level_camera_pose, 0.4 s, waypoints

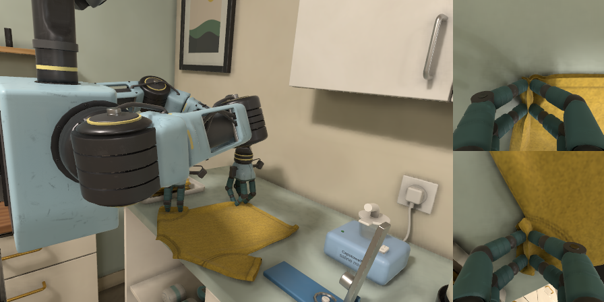R -127 393 810, 0 100 0, 9 0 -100, 0, tips 19 -9 129, 19 7 128, -19 8 129, -19 -8 129. L 74 393 894, 1 100 0, 63 0 -78, 0, tips 19 8 129, 19 -7 129, -19 -8 129, -19 7 129. Base. Camera 1288, 2 25 97, 100 -8 0
R468598453500600500509500400000t500500500i500500500m500500500r500500500 L518598474501600500563500422000t500500500i500500500m500500500r500500500 B500500500

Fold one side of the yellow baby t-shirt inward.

R469598452501600499510499401000t500522487i500469478m500469478r500531478 L519598473501600500563500422000t500478487i500532476m500533477r500468477
